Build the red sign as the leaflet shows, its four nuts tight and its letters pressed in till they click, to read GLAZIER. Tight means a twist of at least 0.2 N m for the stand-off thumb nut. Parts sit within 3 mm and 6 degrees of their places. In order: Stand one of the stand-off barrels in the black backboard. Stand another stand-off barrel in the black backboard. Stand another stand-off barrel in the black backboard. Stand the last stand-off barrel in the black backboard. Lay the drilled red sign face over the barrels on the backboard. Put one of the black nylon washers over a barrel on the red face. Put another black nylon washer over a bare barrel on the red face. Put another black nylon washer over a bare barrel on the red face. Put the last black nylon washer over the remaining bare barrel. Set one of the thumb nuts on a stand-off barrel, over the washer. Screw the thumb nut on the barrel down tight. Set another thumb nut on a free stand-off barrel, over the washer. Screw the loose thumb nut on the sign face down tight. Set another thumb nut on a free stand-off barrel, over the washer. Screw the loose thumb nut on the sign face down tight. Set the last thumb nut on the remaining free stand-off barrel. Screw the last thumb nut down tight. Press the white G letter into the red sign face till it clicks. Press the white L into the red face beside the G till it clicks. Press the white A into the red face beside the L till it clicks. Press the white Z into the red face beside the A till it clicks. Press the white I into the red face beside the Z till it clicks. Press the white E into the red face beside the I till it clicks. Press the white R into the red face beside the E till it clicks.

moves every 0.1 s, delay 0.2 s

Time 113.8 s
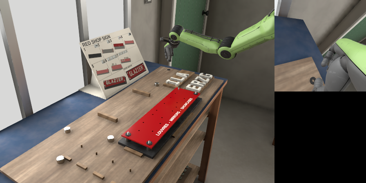C527 R551626603500600500490500600018t517524606i517570608m507543574r490540566e616587540

R499500499
hold
hold
hold
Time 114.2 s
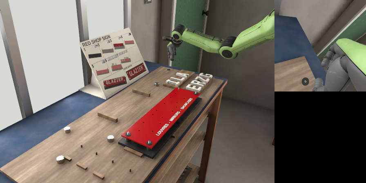C527 R554626605500600500493500600018t517524606i517570608m507543574r490540566e618587541

R498519499500496500500 B500500500
R496538499500493500500
R497541499500493500500
R499533500500494500500
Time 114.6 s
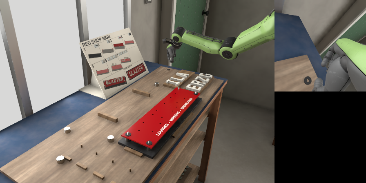C527 R553632605500600500489500599018t517524606i517570608m507543574r490540566e618588540

R500521499
R500510499501498501500
R500504500
hold
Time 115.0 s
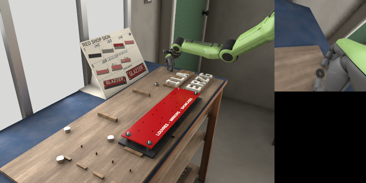C527 R553644605500600500481500598018t517524606i517569607m507543574r490540566e618590537

hold
Rt500505500i500496500
hold
Ri500496500
Ri501496501
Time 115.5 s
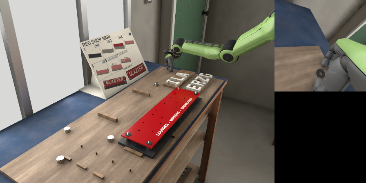C527 R553644605499600500481499598013t517527606i517567607m507543574r490540566e618590537

Ri501496501
Rt501502501i501496501
Rt501503500i500496500
Rt501504500i500496500
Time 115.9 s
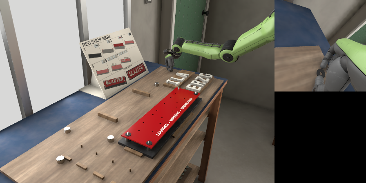C527 R553644605499600501481499598009t517529606i518562607m507543574r490540566e618590537

Rt500504500i500496500
Rt500501499i500499499
Rt501503498i501496498m500500498r500500498
R501501499t501505497i501494497m500500497r500500497
R501497499499501499500m500500497r500500497
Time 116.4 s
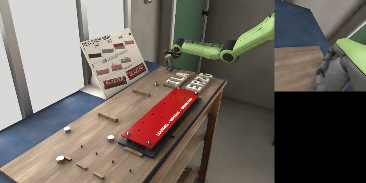C527 R552644605499600501481499598007t517531606i518561607m507543574r490540566e618590537

R500493500499502500500t500506497i501493497m500500497r500500497
R500490500500502500500m500500497r500500497
R500481499500503500500
R500465499500505500500m500500497r500501497
